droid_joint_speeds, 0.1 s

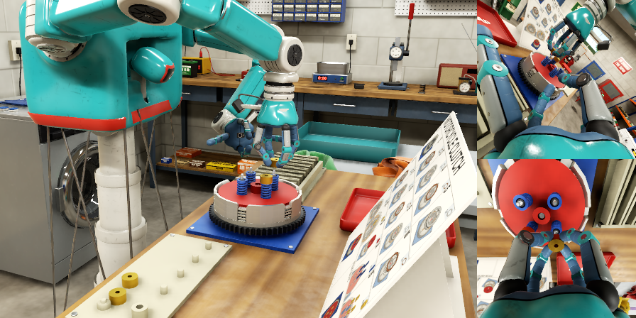R joints 95 48 -99 93 -78 68 -159, 485 -188 982, 0 -1 -100, 79 62 -1, 20, tips 0 -16 122, 16 0 122, 0 17 122, -17 0 122. L joints 84 25 -127 113 -55 -72 -39, 388 -44 979, 52 -85 1, 0 2 100, 12, tips 0 13 123, 96 0 109, 0 -13 123, -93 0 111. Torso joints 508. Base. Camera 657 -1074 1242, -26 92 -28, 96 28 2

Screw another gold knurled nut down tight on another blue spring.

[-0.03, -0.01, -0.02, 0.03, -0.04, -0.04, 0.04, 0.96, 0.000, 0.000, 0.000, 0.000, 0.000, 0.000, 0.000, 0.000, 0.000, 0.000, 0.000, 0.000, 0.00, 0.00, 0.00, 0.00, 0.00, 0.00, 0.00, 0.90, 0.000, 0.000, 0.000, 0.000, 0.000, 0.000, 0.000, 0.000, 0.000, 0.000, 0.000, 0.000, 0.000, 0.000, 0.000, 0.00]
